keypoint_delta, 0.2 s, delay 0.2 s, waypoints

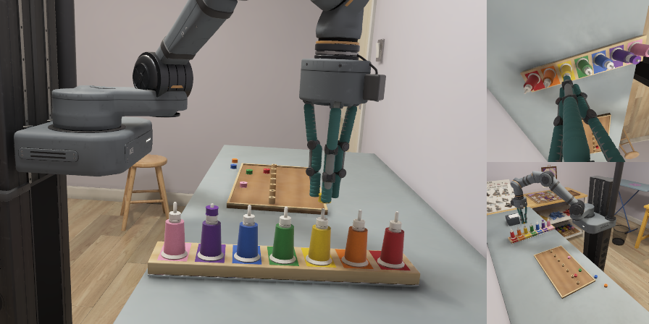R 136 192 681, 0 100 -1, -89 0 -45, 18. Base. Camera 335, 1 22 98, 100 -5 0

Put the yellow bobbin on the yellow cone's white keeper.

R500507500494500497504500502 B500501500
